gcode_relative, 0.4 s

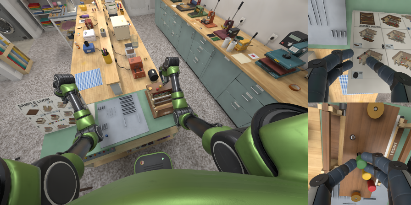R 686 -194 246, -4 -2 -100, -92 -39 5, 8, tips 0 -12 144, 12 11 146, -12 13 146. L 610 498 256, 15 8 -98, -14 99 6, 21, tips 0 20 145, 12 -19 147, -12 -19 147. Base. Camera 103 -11 899, 51 -9 -85, -17 -99 0

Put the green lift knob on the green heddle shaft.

T1 G91 G1 X0.5 Y-0.8 Z-5.6 A0.0 B0.0 C0.0 S0.0
T2 G91 G1 X0.0 Y0.0 Z0.0 A0.0 B0.0 C0.0 S21.8
